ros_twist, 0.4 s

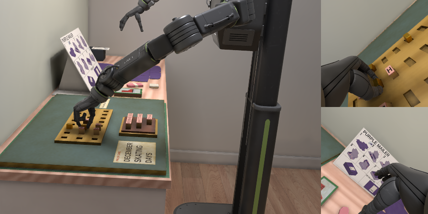R 476 -352 1100, 0 0 -100, 100 0 0, 81, tips 13 -10 103, 18 89 104, 3 90 105, -11 90 102, -24 88 86. L 590 322 842, 0 0 -100, -100 -3 0, 6, tips 13 -26 104, 13 -51 105, 5 -37 60, -8 -34 53, -18 -33 48. Base. Camera 359 1654 1343, -2 -95 -30, -100 0 6

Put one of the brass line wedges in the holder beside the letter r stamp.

right_twist: {linear: {x: 0.000, y: 0.000, z: 0.000}, angular: {x: 0.00, y: 0.00, z: 0.00}}
right_gripper: {position: 0.081}
right_thumb: {thumb_x: 0.000, thumb_y: 0.000, thumb_z: 0.000}
right_index: {index_x: 0.000, index_y: 0.000, index_z: 0.000}
right_middle: {middle_x: 0.000, middle_y: 0.000, middle_z: 0.000}
right_ring: {ring_x: 0.000, ring_y: 0.000, ring_z: 0.000}
right_little: {little_x: 0.000, little_y: 0.000, little_z: 0.000}
left_twist: {linear: {x: -0.018, y: -0.002, z: 0.095}, angular: {x: 0.00, y: 0.00, z: 0.00}}
left_gripper: {position: 0.000}
left_thumb: {thumb_x: 0.000, thumb_y: 0.000, thumb_z: 0.000}
left_index: {index_x: 0.000, index_y: 0.000, index_z: 0.000}
left_middle: {middle_x: 0.000, middle_y: 0.000, middle_z: -0.008}
left_ring: {ring_x: 0.000, ring_y: 0.000, ring_z: -0.004}
left_little: {little_x: 0.000, little_y: 0.000, little_z: -0.004}
cmd_vel: {linear: {x: 0.000, y: 0.000}, angular: {z: 0.000}}
